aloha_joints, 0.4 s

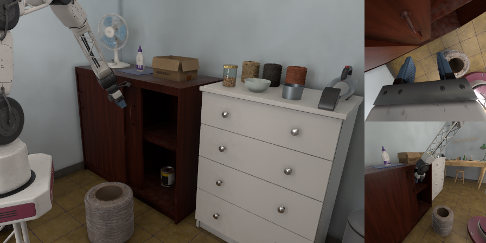R joints -57 11 55 74 -46 28 84, 565 718 739, 46 10 -88, 21 -98 0, 50. Camera 267 -981 1212, 37 87 -32, 92 -38 3
[-0.991, 0.197, 0.952, 1.285, -0.796, 0.481, 1.458, 0.53]

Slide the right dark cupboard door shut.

[-0.961, 0.307, 0.957, 1.192, -0.825, 0.444, 1.453, 0.53]
